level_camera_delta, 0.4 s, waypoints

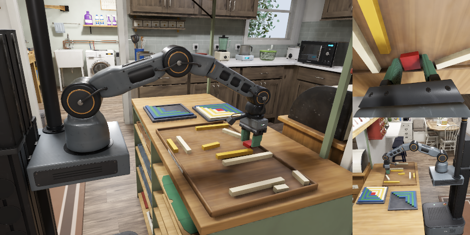R 305 402 825, -1 100 0, -44 0 90, 48. Base. Camera 435, 1 35 94, 100 -2 0

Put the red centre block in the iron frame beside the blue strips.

R500501500500500500460 B500500500
